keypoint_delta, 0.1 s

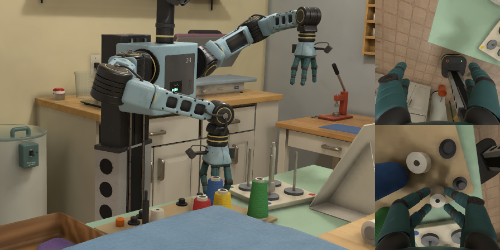R 92 479 1535, -1 100 0, -38 0 92, 24, tips 19 -20 131, 19 20 131, -19 20 131, -19 -20 131. L 417 209 2009, 0 100 0, -49 0 -87, 112, tips 19 66 131, 19 -66 131, -19 -66 131, -19 66 131. Base. Camera 524, 1 19 98, 100 -3 0

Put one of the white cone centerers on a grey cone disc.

R499502501501500499501500499t500500500i500500500m500500500r500499500 L500500500500500500500500500 B500500500
